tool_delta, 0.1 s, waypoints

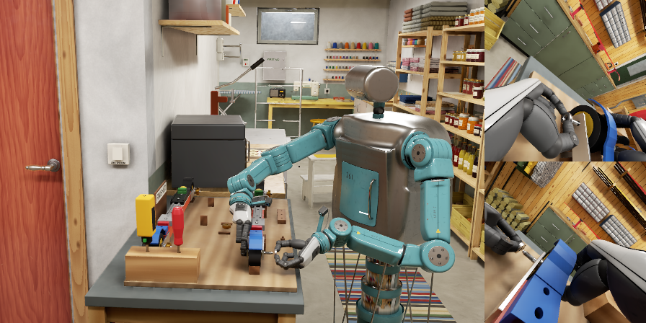R 10 544 1348, -1 94 -34, -5 -34 -94, 6, tips 16 33 124, 16 63 125, 6 45 63. L 93 552 1343, -100 1 5, 4 -42 91, 6, tips 17 -31 106, 18 -61 107, 6 -44 65. Base. Camera 1495, 0 21 98, 100 -1 0

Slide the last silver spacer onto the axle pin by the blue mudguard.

R500501501501499500494t503520493i503482494m500500500 L500499507500499500497t500499499i501503499m500500500 B501500500
